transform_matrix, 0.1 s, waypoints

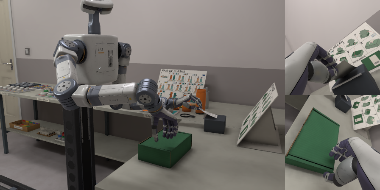R 619 -239 925, 0 -1 -100, 16 99 -1, 42, tips 15 19 124, 21 76 126, 4 75 126, -13 76 121, -28 78 110. L 581 290 923, 86 18 -47, -46 -9 -88, 0, tips 16 -42 124, 21 -53 125, 4 -52 125, -12 -46 120, -28 -50 109. Base. Camera 1060 -1052 1280, -53 82 -20, 84 55 0
right matrix: -0.987 0.164 0.002 0.619 0.164 0.986 -0.010 -0.239 -0.003 -0.010 -1.000 0.925; gripper: 0.042; thumb: 0.015 0.019 0.124; index: 0.021 0.076 0.126; middle: 0.004 0.075 0.126; ring: -0.013 0.076 0.121; little: -0.028 0.078 0.110
left matrix: 0.200 -0.460 0.865 0.581 -0.980 -0.094 0.177 0.290 0.000 -0.883 -0.470 0.923; gripper: 0.000; thumb: 0.016 -0.042 0.124; index: 0.021 -0.053 0.125; middle: 0.004 -0.052 0.125; ring: -0.012 -0.046 0.120; little: -0.028 -0.050 0.109
base: 0.000 0.000 0.000

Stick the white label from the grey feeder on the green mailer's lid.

right matrix: -0.986 0.170 -0.004 0.619 0.170 0.985 -0.012 -0.239 0.002 -0.012 -1.000 0.924; thumb: 0.015 0.019 0.125; ring: -0.013 0.076 0.122; little: -0.028 0.078 0.109
left matrix: 0.201 -0.458 0.866 0.571 -0.980 -0.095 0.177 0.288 0.001 -0.884 -0.468 0.950; thumb: 0.017 -0.052 0.119; index: 0.020 -0.047 0.123; middle: 0.004 -0.047 0.123; ring: -0.012 -0.045 0.121
